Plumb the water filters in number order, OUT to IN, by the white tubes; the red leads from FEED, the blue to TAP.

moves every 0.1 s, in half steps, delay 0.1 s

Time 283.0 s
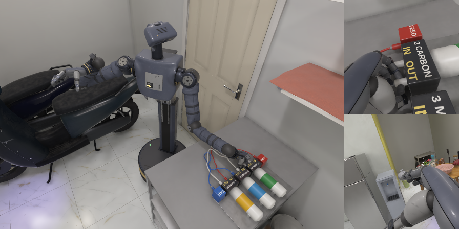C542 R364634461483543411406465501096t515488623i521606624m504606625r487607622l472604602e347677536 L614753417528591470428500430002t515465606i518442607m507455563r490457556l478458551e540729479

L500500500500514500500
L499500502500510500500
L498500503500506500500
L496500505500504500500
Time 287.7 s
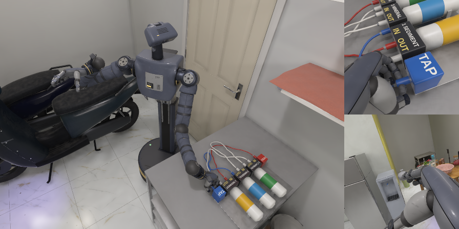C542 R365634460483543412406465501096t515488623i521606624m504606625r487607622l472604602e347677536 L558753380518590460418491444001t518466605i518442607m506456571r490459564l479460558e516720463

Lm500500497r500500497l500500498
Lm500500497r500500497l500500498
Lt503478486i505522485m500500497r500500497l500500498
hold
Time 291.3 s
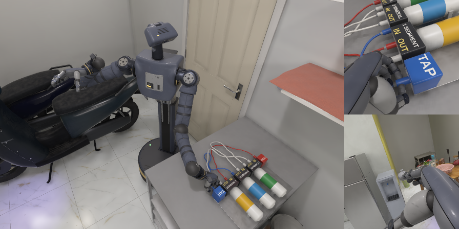C542 R365633460483544412407465501096t515488623i521606624m504606625r487607622l472604602e347677536 L558753380518590461419491442001t517465606i518442607m506455563r490458556l478458551e515719462

hold
Lt503482489i504518489r499499500
L499500502t501494497i501507497r500499500
L499496502t500501500i500499500r500501500
L495482509t500502500i500498500r500501500
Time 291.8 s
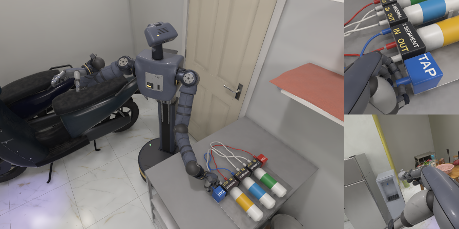C542 R365633460483543412406465501096t515488623i521606624m504606625r487607622l472604602e347677536 L558753380518590461419491442002t517466606i518442608m506455563r490457556l478458551e515719462

L491464515t500503501i500497500
L487454520t500504500i500497499
L484452523i499496500m500501505r500500503l501502502
L484452533500500497500t499510499i498489500m500502507r500501504l500501503e498512519
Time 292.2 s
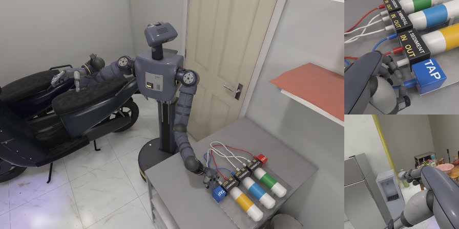C542 R365634460483543412406465501096t515488623i521606624m504606625r487607622l472604602e347677536 L556745383518590460419490442008t517470607i518438607m506455563r490458556l478458551e513720464

L481450544499500494500t499511501i498488500m500501509r500501507l501502506e508520529
L476448557500502493500m500500506l500501504e510524536
L474446566502502491500t500504500m500499504r500500502e511524539
L473448570502502491500i500499500r500500502l500500502e499520540
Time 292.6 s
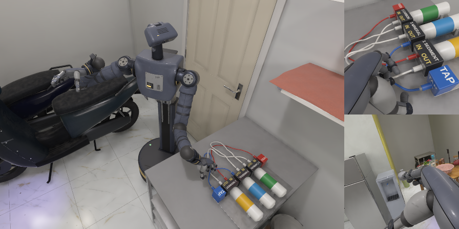C542 R365634460483543412406465501096t515488623i521606624m504606625r487607622l472604602e347677536 L551732395522589460418494443025t516481607i516426608m506457573r490460563l478461557e514725472

L473450568502500491500t500500499r500500502l501501502e473512538
L477458556500500493500m500500501l500500502e460504532
L484468543500500493500r500500502l500500502e466502524
L492482524l500500501e480500513
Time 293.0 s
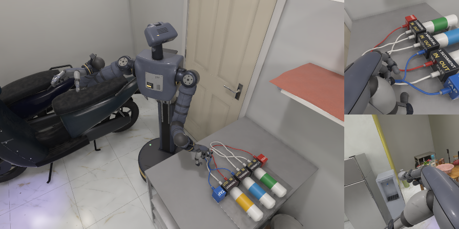C542 R365634460483543412406465501096t515488623i521606624m504606625r487607622l472604602e347677536 L546724407526588460417498444025t516481606i516425608m506456574r490460565l478461559e510726477

hold
hold
hold
hold
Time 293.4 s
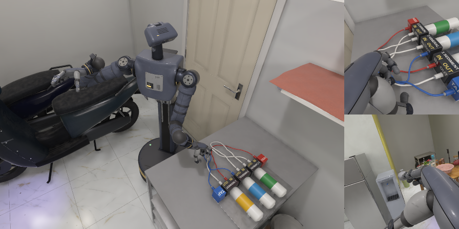C542 R365634460483543412406465501096t515488623i521606624m504606625r487607622l472604602e347677536 L546723408527588460417500444025t516481606i516425608m506456574r490460566l478461560e507726479

hold
hold
hold
hold
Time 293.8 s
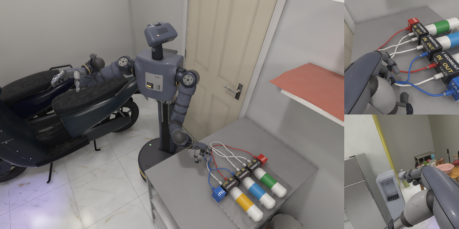C542 R365634460483543412406465501096t515488623i521606624m504606625r487607622l472604602e347677536 L546723408527588460417500443025t516481606i516425608m506456574r490460566l478461560e507726479

hold
hold
hold
hold
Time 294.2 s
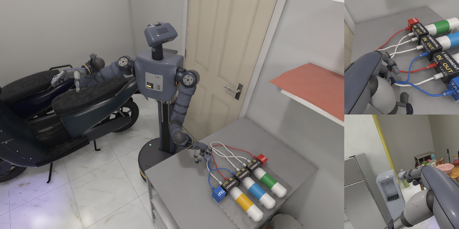C542 R365634460483543412406465501096t515488623i521606624m504606625r487607622l472604602e347677536 L546723408527588460418500443025t516481606i516425608m506456574r490460566l478461560e507726479

hold
hold
hold
hold
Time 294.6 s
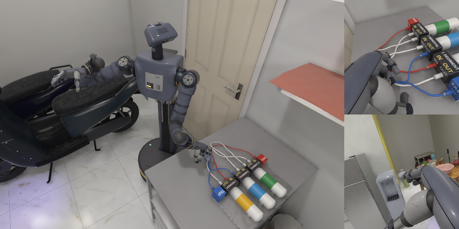C542 R365634460483543412406465501096t515488623i521606624m504606625r487607622l472604602e347677536 L546722408527588460418500443025t516481606i516425608m506456574r490460566l478461560e507726479

done
